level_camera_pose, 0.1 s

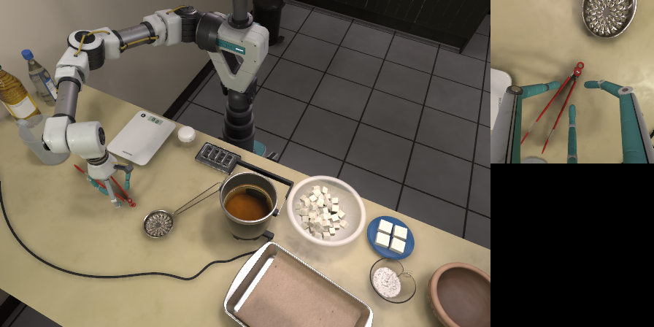R -382 1005 569, 0 100 0, -65 0 -76, 58, tips 0 -36 199, 31 18 199, -31 18 199. Base. Camera 1040, 3 82 57, 100 -3 0
R405751392500600500435500424058t500500500i500500500m500500500 B500500500

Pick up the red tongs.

R404755392500600500435500424062t500499500i502501500m498501500
